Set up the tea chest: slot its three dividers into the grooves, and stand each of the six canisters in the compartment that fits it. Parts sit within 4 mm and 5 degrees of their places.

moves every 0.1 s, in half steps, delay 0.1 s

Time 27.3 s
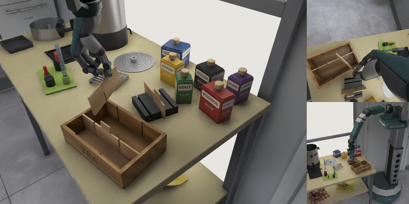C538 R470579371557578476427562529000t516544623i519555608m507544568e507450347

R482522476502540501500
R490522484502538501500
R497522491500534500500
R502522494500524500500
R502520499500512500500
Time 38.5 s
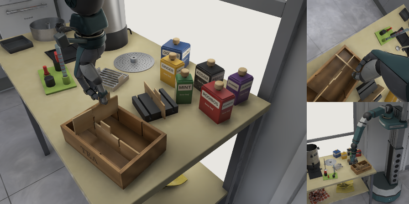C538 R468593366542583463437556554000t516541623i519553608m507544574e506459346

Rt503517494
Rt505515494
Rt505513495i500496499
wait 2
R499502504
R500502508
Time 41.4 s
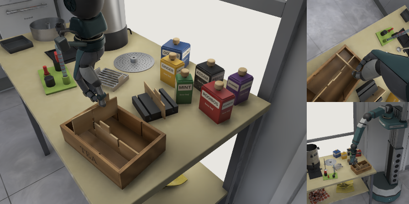C538 R467595366543583464436556552000t518543623i519554609m507544574e506462346

R501520496
R503518497
R503516497
R504518495t505513495
Rt506513495
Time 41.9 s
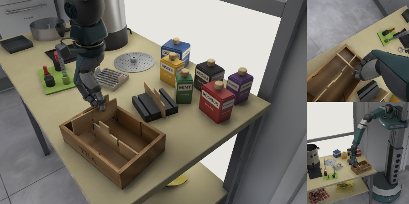C538 R467598366542583465435555552000t519542623i519554608m507544574e506465345

Rt507513495
Rt507513495i500497501
Rt507513495
Rt509488502i500499500
Rt510481501
Rt509481500
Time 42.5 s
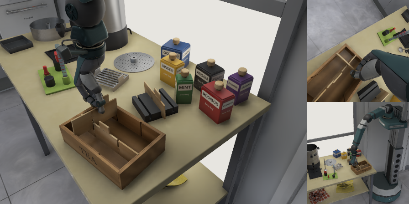C538 R467599365542583465435555552000t528536624i519553607m507544574e506466345

Rt500482499
Rt491483499i500501500
Rt489491500i500500499
Rt492497501i500500499
Rt496501501i500499500
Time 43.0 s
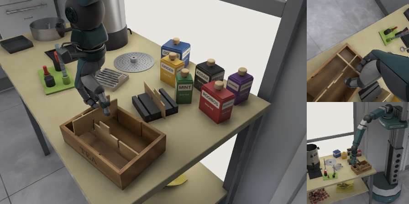C538 R467600365543583464435556552022t524512624i519554607m507544574e506466345

Rt496505501i500500501
Rt495507500
Rt496504500
Rt498500500
Rt498499500
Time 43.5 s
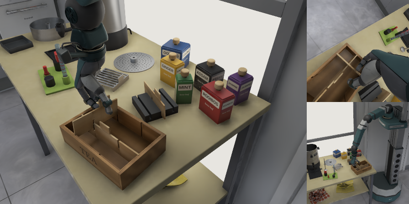C538 R467600365543583464435556552017t517517625i519554607m507544574e506466345

R500498500t499496498i500497500
R497484503t498492491
R494468505t499493491i500500501
R497448503t499496492i500501500
R499438502t500503491
R502450509497504495500t501505492i500501500
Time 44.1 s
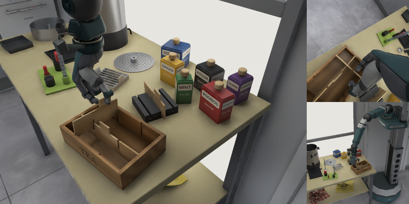C538 R467592366543583465435556552022t515511615i519553608m507544574e506457345

R504474514495506490500t501506493
R505492512494504492500t501504496
Rt500503498
Rt501506500
Rt500505500
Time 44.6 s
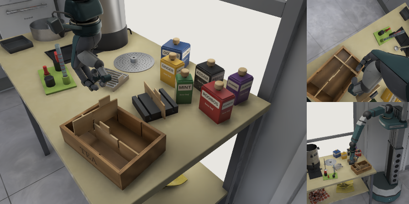C538 R467587368546580461439560552015t516518606i519553608m507544574e506456347

hold
Rt501505500
Rt501505500
Rt501505500
Rt500505500
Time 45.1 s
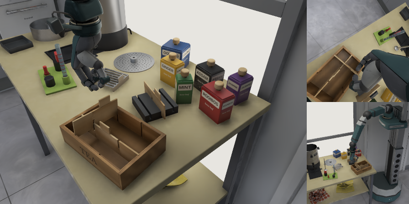C538 R467587367546580461439560552007t518527607i519553608m507544574e506456347

Rt500505500
Rt500505500
Rt500505500
Rt500505500
Rt500505500
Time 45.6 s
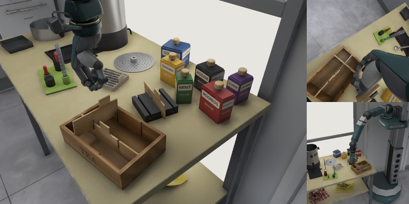C538 R467587367546580461439560552000t518534607i519553608m507544574e506456347

Rt500505499
Rt500505499
Rt500505500
Rt500501500
Rt501503497i501495497m500500499
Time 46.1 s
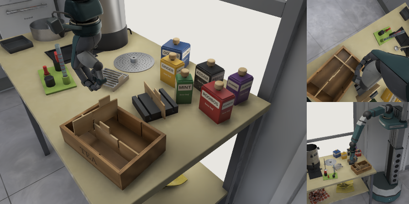C538 R467587367546580461439560552000t518541607i519554608m507544574e506456347

Rt501509494i502489494m500500497
Rt502515490i503484490
Rt501511493i502489493m500500497
Rt501507496i501493496m500500497
Rt500500508
Ri500493496
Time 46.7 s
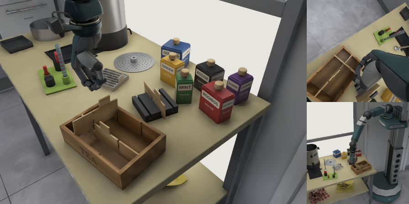C538 R467587367546580461439560552000t518541606i522550607m507544569e506456347

Rt500499508
Rt499495508
Rt500495506
Rt500495505
Rt499496503
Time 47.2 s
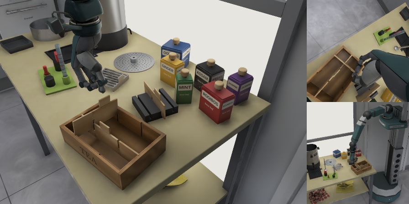C538 R467587367546580461439560552000t516532622i521544603m507544568e506456347

hold
Rt499498502
Rt500498502
hold
Rt500498501
hold
R500506500501500502500
R498518501503500505500
R498528501503500505500
R498532501503500505500
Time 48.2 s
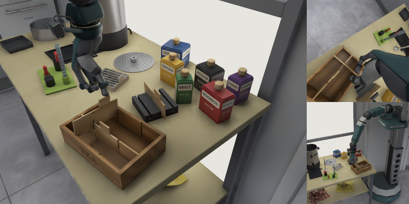C538 R467590368544582462438558553001t515528624i521544603m507544568e506458347

R500532500503500505500
R501526498
R502520494
R501516490500498500500
R501512490
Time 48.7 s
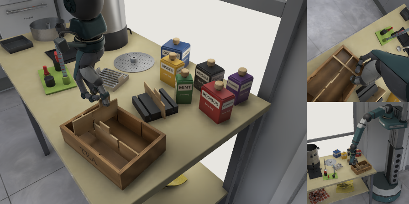C538 R467597367542583463437556553001t515528624i521544603m507544568e506464346

R502506494500498500500
hold
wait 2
Rt500495500
Rt500511499
Rt502521497
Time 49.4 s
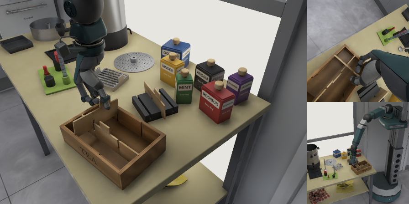C538 R467597366543583464436556553001t515528624i521544603m507544568e506464346

hold
R500500500t503524493
Rt505524492
Rt505524492
Rt504522493
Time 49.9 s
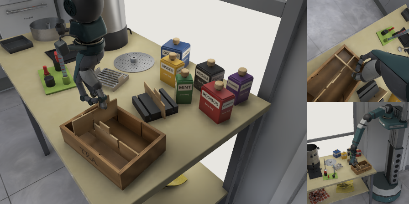C538 R467597366542583464436556553000t516539624i522548604m507544568e506464346

Ri499495499
Ri499494498
hold
hold
R498512493500498500500
R495518490500496500500
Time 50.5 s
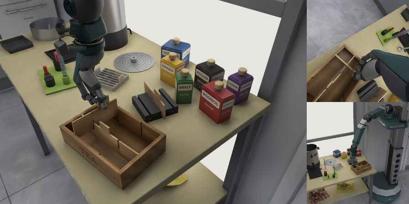C538 R467597366542583464436556553000t516540625i521549604m507544568e506464345

R497520491
R500518494
R502516494
R502520492
hold
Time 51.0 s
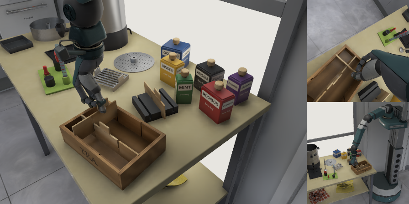C538 R466599365542583465435555553000t517540625i521549604m507544568e506467345

hold
R503502497
hold
R501504498
R499512498
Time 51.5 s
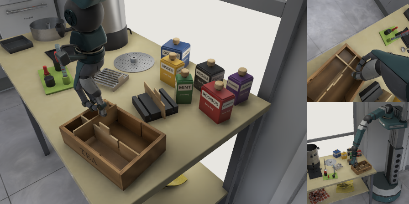C538 R466601365543583464435555552000t517540624i521550605m507544568e506468345

R497522497
R497530497
R497530497
R497516497
R499506498
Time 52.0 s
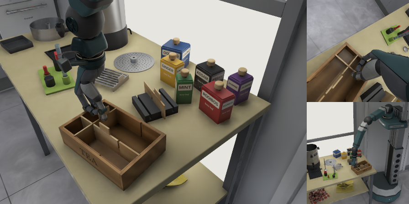C538 R466605364542583465435555552000t517539625i521548604m507544568e507472344

hold
hold
Rt507495502i500499500
Rt510479501
R501506498t511485500
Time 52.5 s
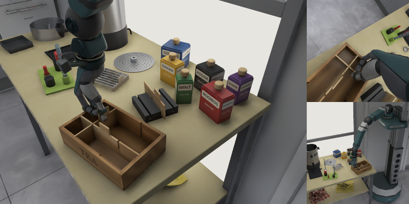C538 R466605364542583465435555552000t519535626i521548604m507544568e507473344

Rt509486498i500501500
Rt497484498
R500500500t492487500
hold
Rt495498501
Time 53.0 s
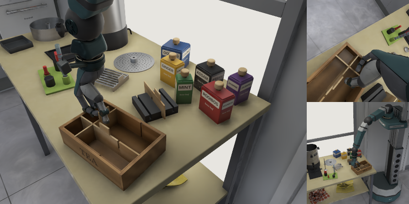C538 R466605364543583465435555552020t523511625i521548604m507544568e507473344

Rt498500500
Rt499501500
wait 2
R497484503t497499494i498503504m499500506
R496468505t496499490
R496462505498510499500t496499491i499502503
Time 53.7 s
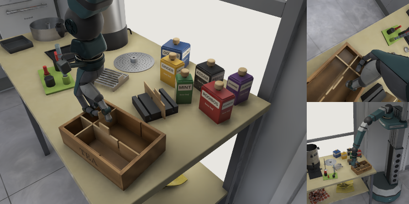C538 R465603365543583465435555552021t518510623i520550606m506543572e506470344

R503470503498520499500t498502491
R509478505498530499500t500504492
R512486508498536499500t501505492
R516488509498540499500t501505495
R522490511498540499500t500504497
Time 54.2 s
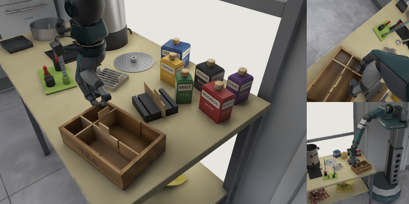C538 R467597366534582455449557565017t516515608i519551608m506543574e507463347

R525490514498538499500t500504499
R527490514498538499500t501506500
R529490515498540499500t501505500
R530490517498540499500t501505500
R534492519498538499500t500506500
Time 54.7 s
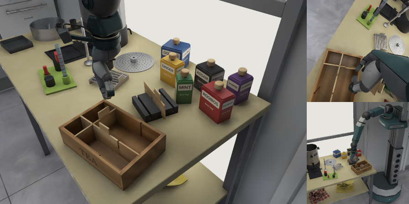C538 R473594369516582444475558578009t517523607i519551608m506543574e510457351

R536492519500538500500t500505500
R537492517498538499500t501506500
R536494519498540499500t501506499
R536496519498540499500t500506499
R538496520500538500500t500506500
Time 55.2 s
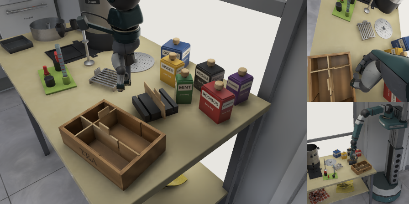C538 R481592374495581441503559581000t518532607i519551608m506543574e514452356

R538496518500538500500t500505500
R537496517498538499500t500505500
R535498517498538499500t500505500
R535500517498538499500t500505500
R535502517498540499500t500500499i500499499
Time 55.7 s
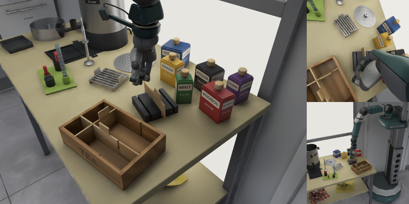C538 R490592378475580446530560574000t518539607i519552608m506543574e519450361

R533502516500540500500t500502498i500497498m500500499
R531502514500540500500m500500497
R528504513498538499500
R524506511498538499500m500500497
R520506508498538499500m500500497
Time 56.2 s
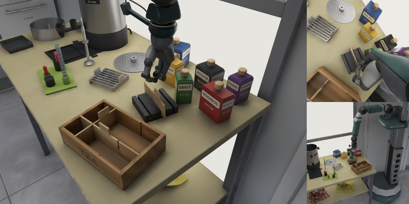C538 R497592383458580457555560558000t518539606i519551608m506544571e523449365

R517508505498538499500
R513508504498538499500
R508508502500530500500m500500499
R504506499500522500500
hold
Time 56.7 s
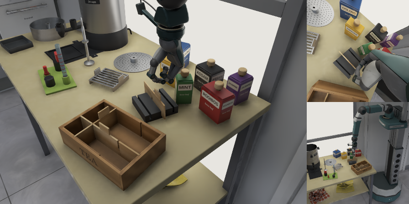C538 R500594384447580471570560539000t518539606i519551608m506544569e524450366

R500500500500504500500t500502499
Ri500499499
hold
Rt501496507
Rt501502508i501498499
Rt500501508
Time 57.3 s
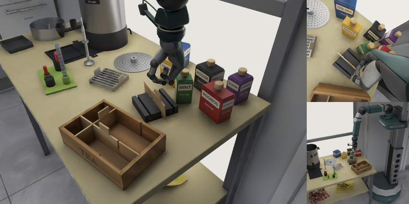C538 R500594384446580473571560536000t518538610i519551607m506544568e524450366

Rt498497507i500498499
Rt498495506
Rt499495505
Rt499496504
hold
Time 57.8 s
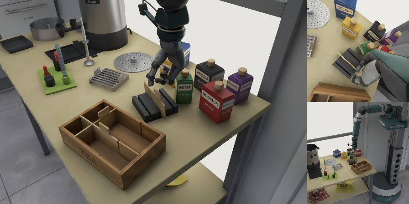C538 R500594384446580473571560536001t515530623i520549607m506544568e524450366

Rt499497502
hold
Rt500498501
hold
Rt500499501
R502502501t500499501
R507514506502502501500
R512528510501506502500
R510534509
R505532504502502501500
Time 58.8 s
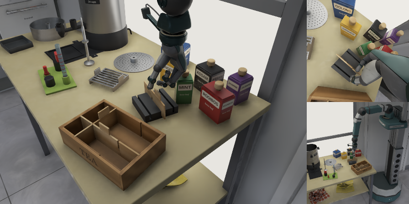C538 R502599386445580475572560535003t515528624i520549607m506544568e525455367

R498528499
R497524497
R496514499
hold
R500500500
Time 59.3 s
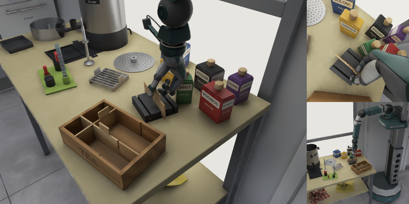C538 R501604386445580475571560535003t515528625i520549607m506544568e525460366

hold
Rt500487500
Rt500502500
Rt501522497
Rt501522497
Rt501518497
